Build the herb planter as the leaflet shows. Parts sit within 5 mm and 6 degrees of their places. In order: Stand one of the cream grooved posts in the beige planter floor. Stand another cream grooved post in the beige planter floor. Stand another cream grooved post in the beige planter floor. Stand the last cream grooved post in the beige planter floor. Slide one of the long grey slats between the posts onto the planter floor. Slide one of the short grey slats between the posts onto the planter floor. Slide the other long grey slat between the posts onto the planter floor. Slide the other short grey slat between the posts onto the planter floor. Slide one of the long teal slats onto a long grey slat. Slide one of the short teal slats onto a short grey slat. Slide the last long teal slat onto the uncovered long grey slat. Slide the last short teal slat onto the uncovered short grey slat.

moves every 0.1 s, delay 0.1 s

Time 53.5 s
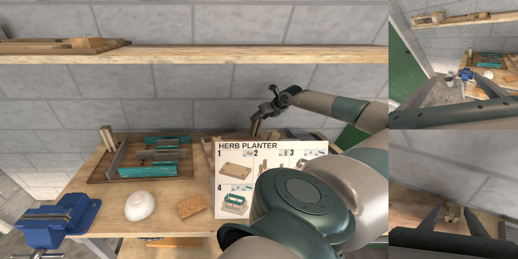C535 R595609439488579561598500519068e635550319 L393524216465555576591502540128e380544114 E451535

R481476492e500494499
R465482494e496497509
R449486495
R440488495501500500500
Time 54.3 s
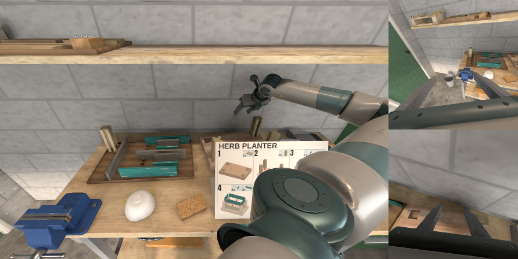C535 R562599434489578562598500518068e629549332 L393525216465555576591502540128e380544114 E451535

R434495493502501500500
R434495493
R434496492502501500500
R434496492
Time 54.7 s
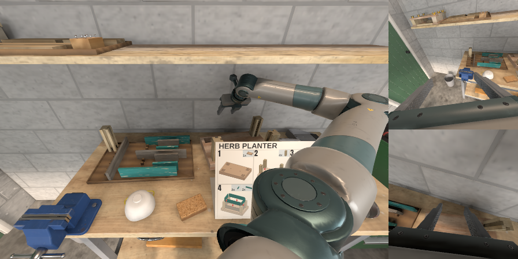C535 R538597432490577563599499517068e618551347 L393525216465555576591502540128e380544114 E451535

R435497491502501501500
R435497491
R435498490
R434498490501500500500
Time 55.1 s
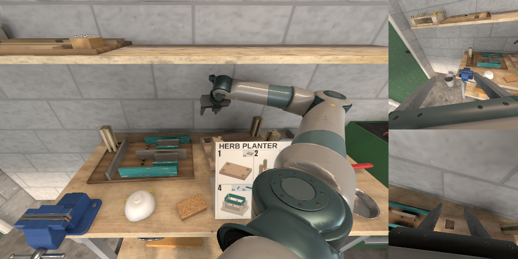C535 R515597429490576565599500516068e602555362 L393525216465555576591502540128e380544114 E451535

R434499489502501500500
R435499489e440509535
R435499489502501501500e438506531
R435499490502501501500
